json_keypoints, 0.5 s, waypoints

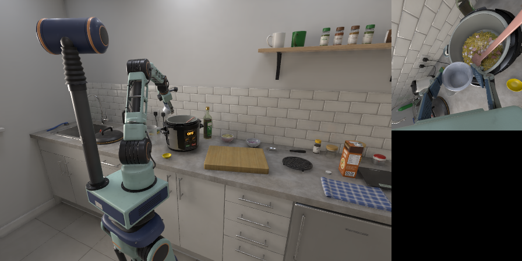R 638 373 339, 56 34 -76, -21 -83 -52, 82. Base. Camera -422 -625 653, 77 55 -33, 57 -82 -2
{"arm": {"points": [570.6, 332.1, 429.8, 648.4, 414.8, 365.8, 627.5, 330.5, 312.5]}, "base": [0.0, 0.0, 0.000]}

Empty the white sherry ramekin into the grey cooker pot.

{"arm": {"points": [476.1, 360.8, 391.1, 529.9, 457.3, 325.5, 560.2, 376.0, 295.1]}, "base": [-0.1, 0.1, 0.000]}
